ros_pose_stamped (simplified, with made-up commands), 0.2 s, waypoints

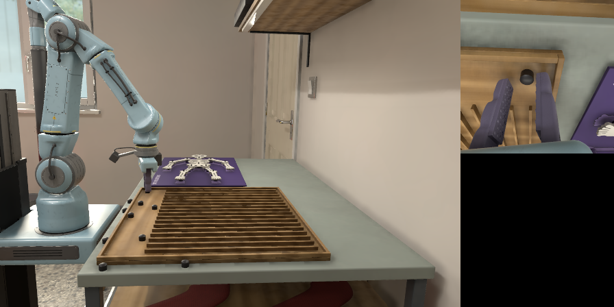R 328 -54 891, 0 0 -100, -26 96 0, 26. Base. Camera 495 -1087 1173, 8 98 -18, 100 -7 2
pose: {position: {x: 0.3280, y: -0.0538, z: 0.8908}, orientation: {x: 0.133, y: -0.991, z: -0.001, w: 0.001}}
gripper: {position: 0.0265}
base: {forward: 0.0000, left: 0.0000, turn_left: 0.000}

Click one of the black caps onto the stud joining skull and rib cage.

pose: {position: {x: 0.3285, y: -0.0537, z: 0.8835}, orientation: {x: 0.132, y: -0.991, z: -0.001, w: 0.000}}
